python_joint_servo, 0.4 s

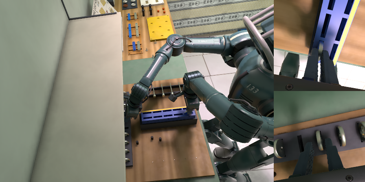R joints 98 9 -102 65 -100 70 -120, 634 -28 64, 43 0 -91, 0 -100 0, 23. L joints 132 13 -115 113 -55 65 -97, 336 8 116, 0 0 -100, 0 -100 0, 6. Torso joints 249. Base. Camera 522 566 969, 4 -64 -77, -99 7 -11
right.servo_j([1.707, 0.160, -1.783, 1.138, -1.747, 1.217, -2.103])
right.gripper.move(0.023)
left.servo_j([2.296, 0.222, -2.013, 1.972, -0.957, 1.133, -1.700])
left.gripper.move(0.006)
torso.move(0.249)
base.move(0.000, 0.000, 0.000)

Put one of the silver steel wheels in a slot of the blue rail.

right.servo_j([1.698, 0.157, -1.785, 1.124, -1.750, 1.208, -2.112])
left.servo_j([2.288, 0.213, -2.042, 1.981, -0.968, 1.093, -1.701])
left.gripper.move(0.000)
